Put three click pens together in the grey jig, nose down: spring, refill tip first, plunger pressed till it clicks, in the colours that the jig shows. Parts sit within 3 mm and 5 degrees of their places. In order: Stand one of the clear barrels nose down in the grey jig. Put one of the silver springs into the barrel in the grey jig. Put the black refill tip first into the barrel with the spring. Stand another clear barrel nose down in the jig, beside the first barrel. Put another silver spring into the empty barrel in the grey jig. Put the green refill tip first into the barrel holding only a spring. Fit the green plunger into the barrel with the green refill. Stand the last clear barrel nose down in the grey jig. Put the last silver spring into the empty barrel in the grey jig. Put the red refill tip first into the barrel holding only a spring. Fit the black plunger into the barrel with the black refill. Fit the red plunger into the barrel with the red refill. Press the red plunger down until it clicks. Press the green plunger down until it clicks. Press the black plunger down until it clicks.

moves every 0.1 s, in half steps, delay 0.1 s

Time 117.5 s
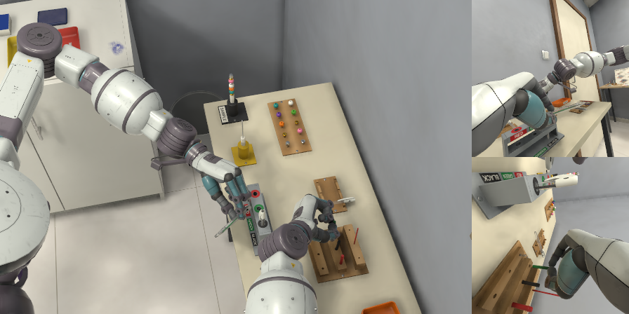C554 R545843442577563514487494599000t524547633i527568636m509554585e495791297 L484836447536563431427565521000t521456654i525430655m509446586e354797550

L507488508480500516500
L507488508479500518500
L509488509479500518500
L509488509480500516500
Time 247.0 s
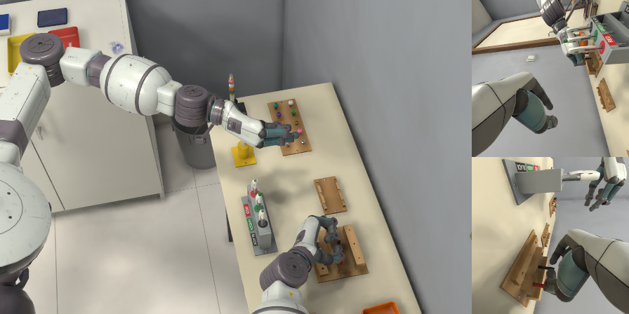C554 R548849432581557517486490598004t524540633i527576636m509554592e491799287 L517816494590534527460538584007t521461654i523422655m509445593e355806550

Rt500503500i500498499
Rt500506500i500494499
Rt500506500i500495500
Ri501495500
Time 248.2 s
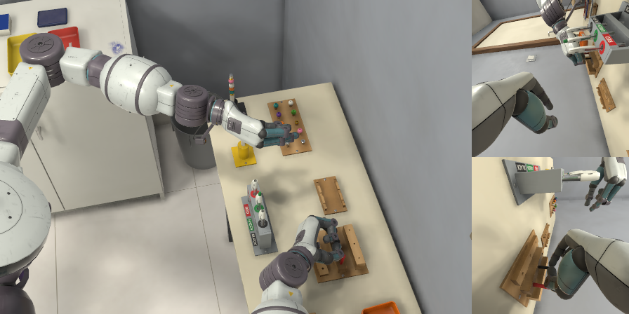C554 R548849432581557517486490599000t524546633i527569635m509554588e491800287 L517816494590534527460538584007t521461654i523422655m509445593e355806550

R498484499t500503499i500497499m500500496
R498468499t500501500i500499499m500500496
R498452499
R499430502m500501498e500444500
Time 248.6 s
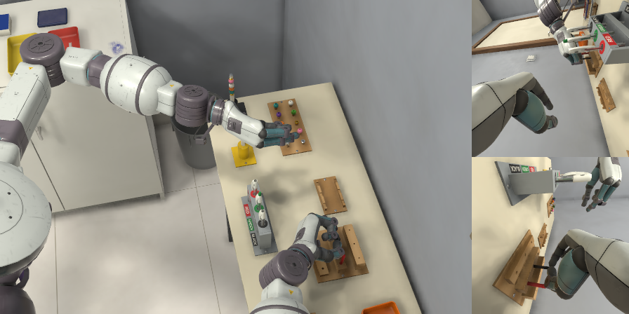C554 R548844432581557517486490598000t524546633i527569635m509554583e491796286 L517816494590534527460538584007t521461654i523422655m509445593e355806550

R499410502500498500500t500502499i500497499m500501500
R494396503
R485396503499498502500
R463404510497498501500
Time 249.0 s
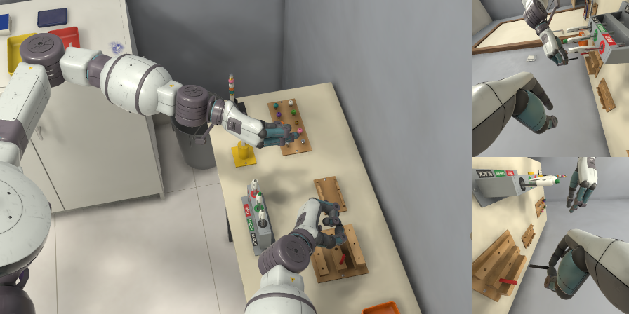C554 R547827432581556518485489598000t524546633i527568635m509555583e491786286 L517816494590534527461538584007t521461654i523422655m509445593e355806550

R437420516498496499500e497446505
R413446522e497462505
R401466524500498500500e501474514
R395482526500498500500t501503499
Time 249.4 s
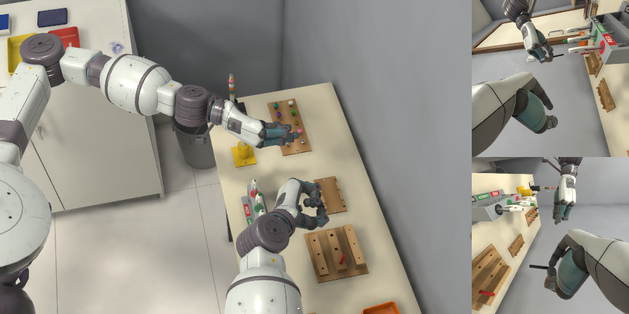C554 R530812437580556520483490598000t524546633i527568635m509555583e490774287 L517816494590534527461538584007t521461654i523422655m509445593e355806550

R396486528498496499500m500500499
R397490527
R403492525500496500500m500499500e509486534
R419504520t500502499m500500501
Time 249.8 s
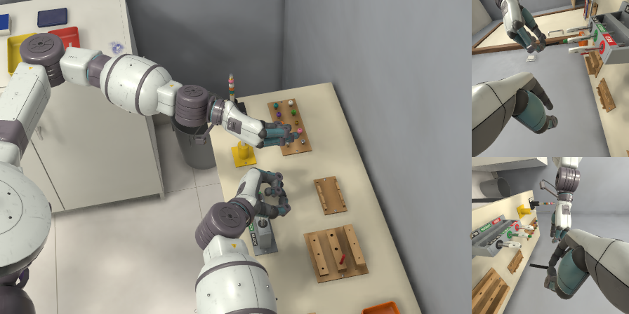C554 R509809442580556521481491598000t525546633i527568635m509555583e492772293 L517816494590534527460538584007t521461654i523422655m509445593e355806550

R440518515500498500500
R468526508498498499500
R490526502
R500516500
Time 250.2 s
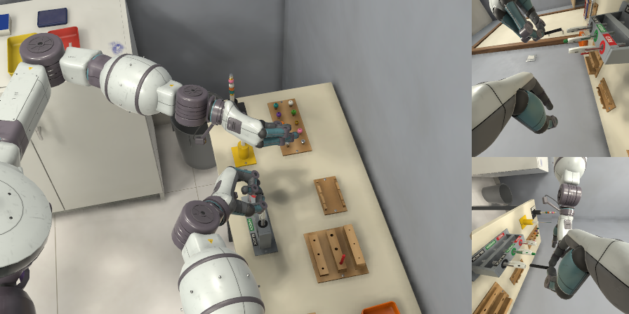C554 R501813444580556522479491597000t524546633i527568635m509555584e493774297 L517816494590534527460538584007t521461654i523422655m509445593e355806550

hold
hold
hold
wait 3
R501502498501500498500
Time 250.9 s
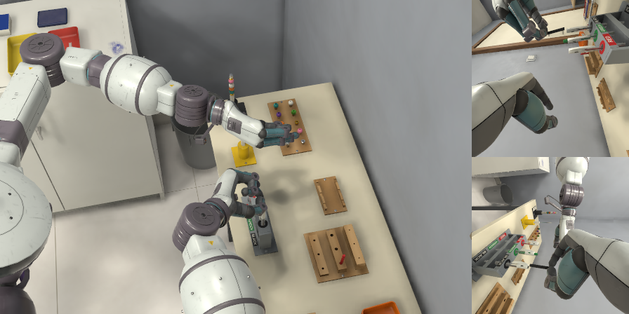C554 R501814444580556522479491597000t524546633i527568635m509555584e493775297 L517816494590534527460538584007t521461654i523422655m509445593e355806550

R502502496503500495500
R502504496505500491500
R504504497507500490500
R502504496507500490500
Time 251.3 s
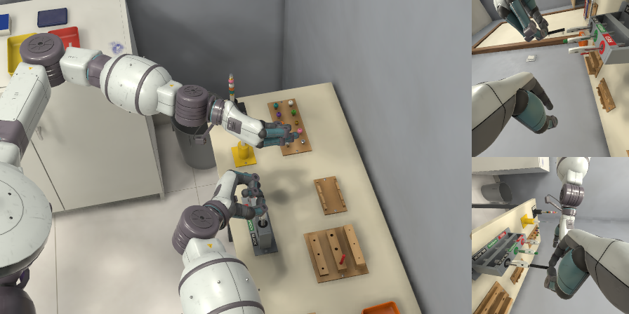C554 R502814444582552523479490597000t524546633i527568635m509555584e494778296 L517816494590534527460538584007t521461654i523422655m509445593e355806550

R501504498505500491500
hold
hold
hold
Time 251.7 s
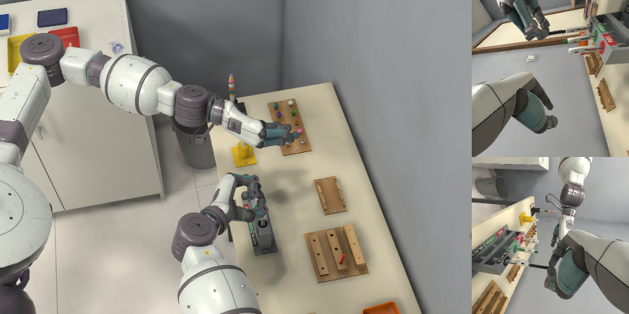C554 R502815443584548525478488597000t524546633i527568635m509555584e494780296 L517816494590534527460538584007t521461654i523422655m509445593e355806550

R501500498
hold
hold
hold
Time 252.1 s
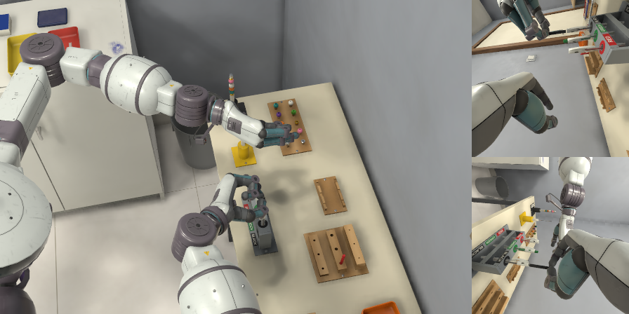C554 R502815443584547525478488597000t524546633i527568635m509555584e494780295 L517816494590534527460538584007t521461654i523422655m509445593e355806550

R500504500
R498508499e500502500
R498510499e500500500
R500508500
R500508500
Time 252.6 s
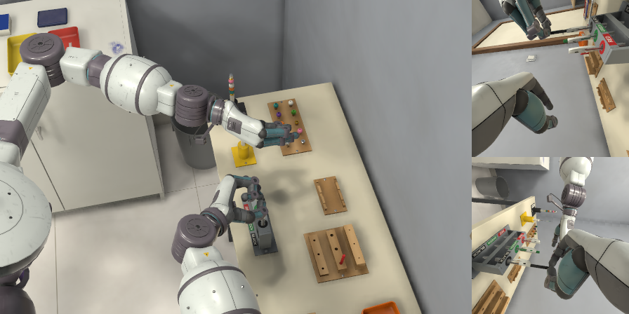C554 R502816443585547525478488597000t524546633i527568635m509555584e494781296 L517816494590534527461538584007t521461654i523422655m509445593e355806550

R500508500
hold
hold
hold
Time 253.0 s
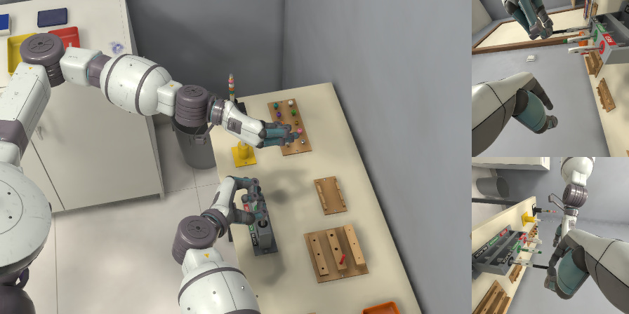C554 R502817443584547525478488597000t524546633i527568635m509555584e494781296 L517816494590534527460538584007t521461654i523422655m509445593e355806550

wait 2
R502502501502500501500i500498499
R503504499m500500501
R505508498504500502500
R505508496
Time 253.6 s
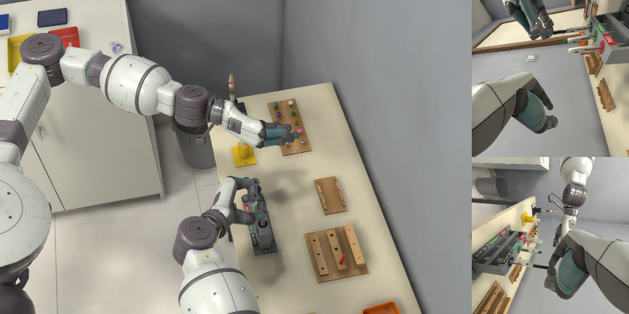C554 R502818443584548525478487597000t524546633i527568635m509555584e494783295 L517816494590534527460538584007t521461654i523422655m509445593e355806550

R504510497501500503500t500501499m500500501
R500508500i500499499m500499502
R499508502t500501500
R500508500m500500502
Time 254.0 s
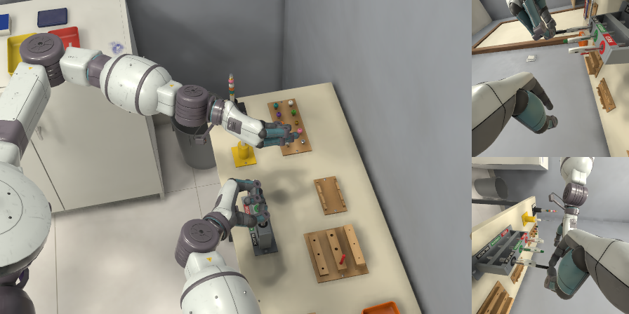C554 R503820443584549526479486597000t524546633i527568635m509554586e494784294 L517816494590534527460538584007t521461654i523422655m509445593e355806550

R500508500m500500502
R500508500m500500502
R500508500m500500502
R499508502
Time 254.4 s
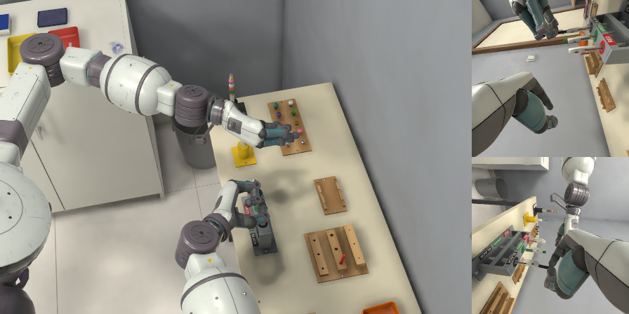C554 R503821443584548526478486597000t524546633i527568635m509554588e494786294 L517816494590534527460538584007t521461654i523422655m509445593e355806550

R499508502
R497506501m500500501
hold
hold
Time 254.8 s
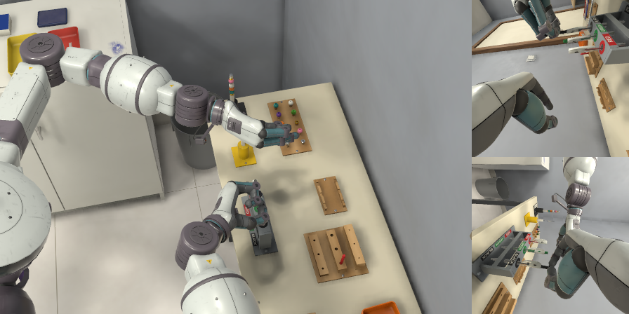C554 R502822443584549526478486597000t524547633i528568635m509554589e494786295 L517816494590534527460538584007t521461654i523422655m509445593e355806550

Ri500500501
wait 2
Ri500499500
Lt500508502i499490502
Lt499525503i498472502
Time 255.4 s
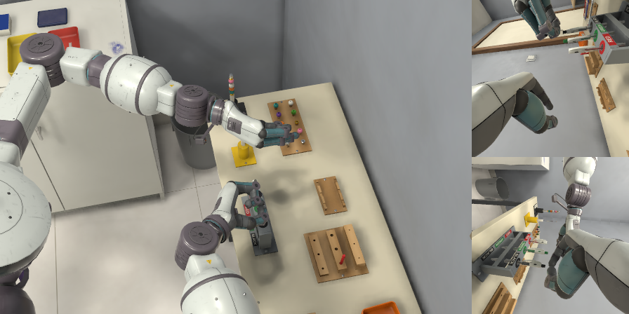C554 R502822443584549526478486597000t524547633i528567636m509554590e494787295 L517816494590534527460538584008t521461654i523422655m509445593e355806550

Rt500501500 Lt500541500i499460499
Lt500542497i499461496
Li500475495
Lt500514497
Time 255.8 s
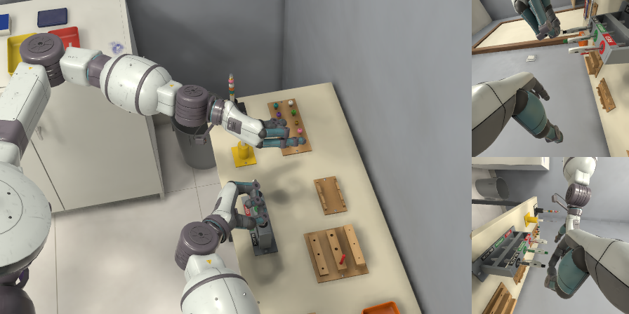C554 R502822443584549526478486597000t525547633i528567635m509554590e494787295 L517816494590534527460538584074t521505654i521377654m509445593e355806550

hold
hold
hold
R502490501m499500501 Lt500498501i500510502
R504480500t500498500i500503500m499500502 Lt500495501i500513502
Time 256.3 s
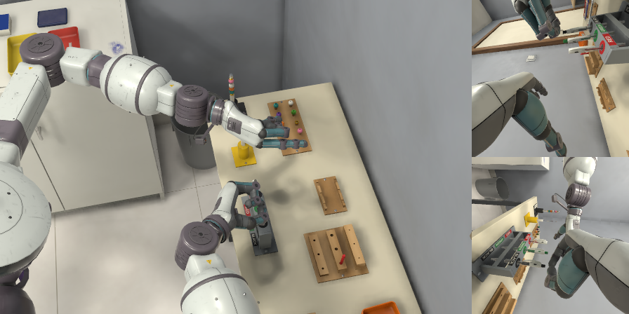C554 R502822443584549526478486597000t525547633i528567635m509554590e494786295 L517816494590534527460538584085t521513652i521371653m509445593e355806550

R514470494t499494500i499507500m500500503e494470486 Lt500492501i500514501
R527468487499498502500t500493500i499509500 Lt500489501i500511500
R546482477498498504500t500495500 Lt501489500i500510500
R564500469498498504500 Li500511497
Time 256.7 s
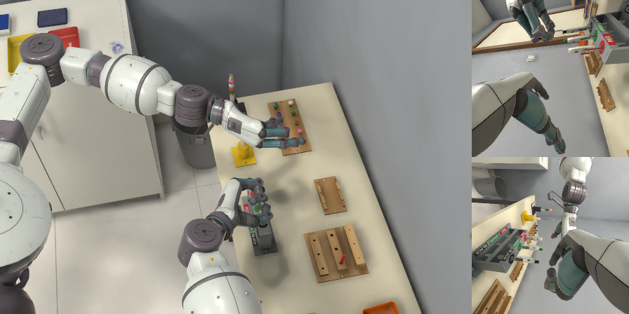C554 R506817442583549526478486597002t524542633i527575635m509554592e492781290 L517816494590534527461538584065t521502655i522389654m509445593e355806550

R584516459498498504500 Lt500496499i501511492
R593520454497496505500e476498444 Lt500494500i502510487
R598520453497496505500e476490448 Lt500491500i503509484
R598518453497496505500e478484461 Lt500491498i502509489
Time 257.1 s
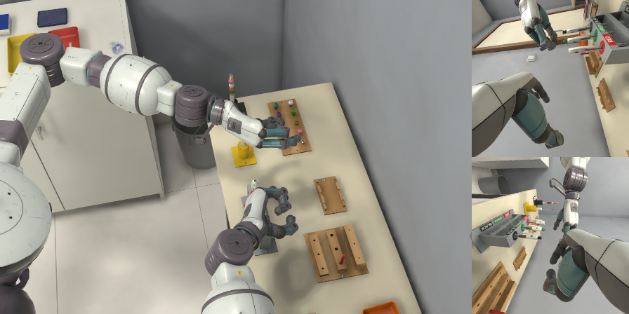C554 R523820433581552527476488596005t524540633i527576636m509554593e487781280 L517816494590534527461538584049t522494653i523404643m509445593e355806550

R595524454497498505500e481484467 Lt500490491i501509495e500500500
R591534458497498505500 Lt502489484i501509499
R576556468497498505500 Lt502489483i501505500
R556570480 Lt501491488i500505500
